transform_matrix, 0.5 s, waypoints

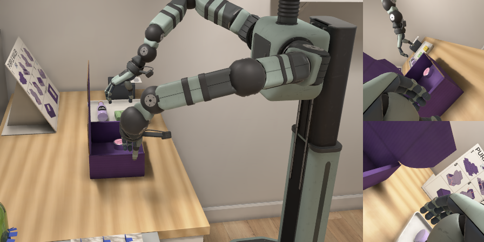R 558 -263 915, 3 0 -100, 100 2 3, 62, tips 12 2 105, 18 76 105, 3 76 105, -11 77 102. L 558 193 928, 0 -21 -98, 0 98 -21, 26, tips 12 -20 104, 17 -59 105, 4 -58 105, -10 -59 102. Base. Camera 691 1383 1530, -20 -90 -39, -98 20 3
right matrix: -0.016 1.000 0.027 0.558 1.000 0.016 0.001 -0.263 0.000 0.027 -1.000 0.915; gripper: 0.062; thumb: 0.012 0.002 0.105; index: 0.018 0.076 0.105; middle: 0.003 0.076 0.105; ring: -0.011 0.077 0.102
left matrix: -1.000 -0.003 -0.004 0.558 -0.002 0.978 -0.209 0.193 0.005 -0.209 -0.978 0.928; gripper: 0.026; thumb: 0.012 -0.020 0.104; index: 0.017 -0.059 0.105; middle: 0.004 -0.058 0.105; ring: -0.010 -0.059 0.102
base: 0.000 0.000 0.000

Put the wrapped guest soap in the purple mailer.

right matrix: -0.083 0.992 0.099 0.515 0.997 0.083 0.009 -0.344 0.000 0.100 -0.995 0.895; index: 0.018 0.077 0.105; ring: -0.011 0.076 0.102
left matrix: -1.000 -0.004 -0.004 0.558 -0.003 0.978 -0.208 0.191 0.005 -0.208 -0.978 0.929; gripper: 0.027; index: 0.018 -0.058 0.105; middle: 0.004 -0.058 0.106
base: 0.000 0.001 0.000
